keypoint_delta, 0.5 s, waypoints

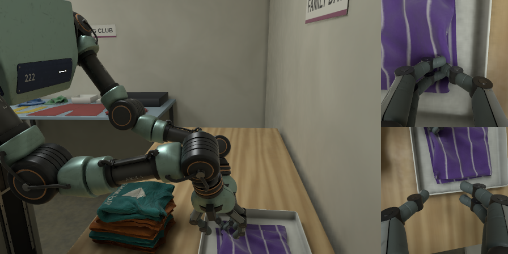R 59 417 589, 20 91 36, 97 -14 -20, 48, tips 0 -33 146, 12 32 147, -12 32 147. L 84 532 771, 1 91 -42, -99 8 14, 0, tips 0 3 142, 12 -6 144, -12 -4 144. Base. Camera 565, -1 28 96, 100 3 0

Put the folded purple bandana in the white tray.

R500500499485502504516497498t500493500i500508500m500508500 L486493502t500507503i500497502m500496502 B500500500
